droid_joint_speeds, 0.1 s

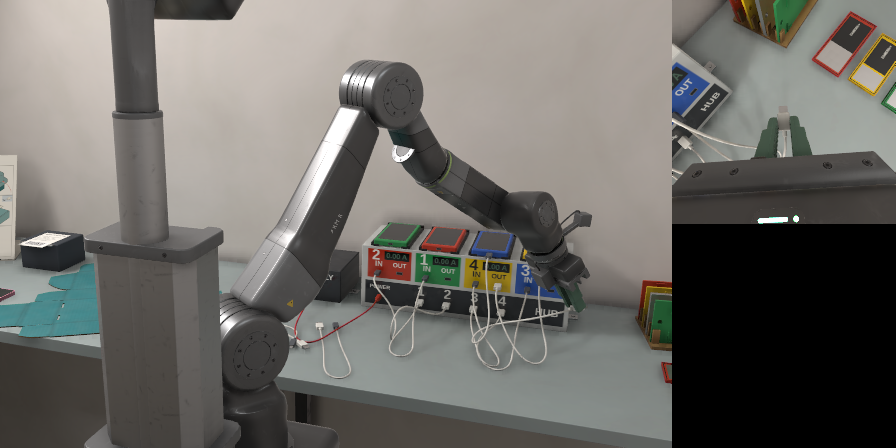R joints 38 42 78 -12 27 18, 528 -480 129, 36 -41 -84, -74 -67 1, 15. Torso joints 451. Base. Camera -848 -440 641, 92 29 -27, 31 -95 1

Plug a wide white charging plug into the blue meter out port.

[0.02, 0.04, -0.48, 1.18, 0.45, -1.96, 1.00, 0.000, 0.000, 0.000, 0.00]
